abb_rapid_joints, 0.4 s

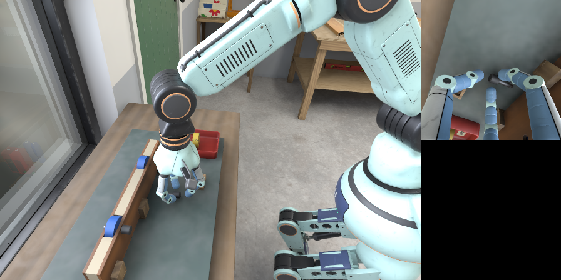R joints -29 28 87 -7 55 22, 466 262 41, 0 0 -100, 98 17 0, 28, tips 0 -22 147, 19 11 147, -19 11 147. Torso joints 145. Base. Camera 298 625 508, 20 -76 -62, -96 -28 4
MoveAbsJ [-29.0,28.4,86.6,-6.8,55.4,22.4], vmax, fine, tool0;
g_MoveTo 27.9;
Set_thumb [0.0,-21.7,146.8];
Set_index [19.1,11.1,146.9];
Set_middle [-19.0,11.1,146.6];
Set_torso [144.6];
Set_base [0.0,0.0,0.0];

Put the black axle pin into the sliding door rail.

MoveAbsJ [-28.9,29.0,86.9,-6.8,54.4,22.4], vmax, fine, tool0;
g_MoveTo 26.3;
Set_thumb [0.0,-20.7,146.8];
Set_index [18.0,10.1,146.8];
Set_middle [-18.0,10.1,146.6];
Set_base [-0.1,0.0,0.0];
